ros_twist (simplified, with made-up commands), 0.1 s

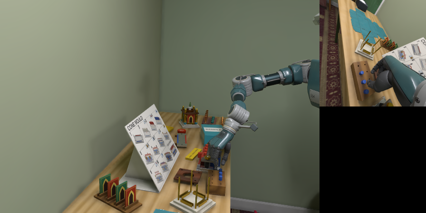R 574 172 104, 0 0 -100, 85 53 0, 11, tips 15 29 125, 15 65 125, 7 44 71, -10 40 65, -21 39 58. Base. Camera 878 1292 617, -4 -97 -24, -100 3 3

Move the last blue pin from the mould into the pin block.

twist: {linear: {x: 0.001, y: -0.213, z: 0.010}, angular: {x: 0.01, y: -0.02, z: 0.08}}
gripper: {position: 0.011}
thumb: {thumb_x: 0.000, thumb_y: 0.000, thumb_z: 0.000}
index: {index_x: 0.000, index_y: 0.000, index_z: 0.000}
middle: {middle_x: 0.000, middle_y: 0.000, middle_z: 0.000}
ring: {ring_x: 0.000, ring_y: 0.000, ring_z: 0.000}
little: {little_x: 0.000, little_y: -0.001, little_z: 0.011}
cmd_vel: {linear: {x: 0.000, y: 0.000}, angular: {z: 0.00}}
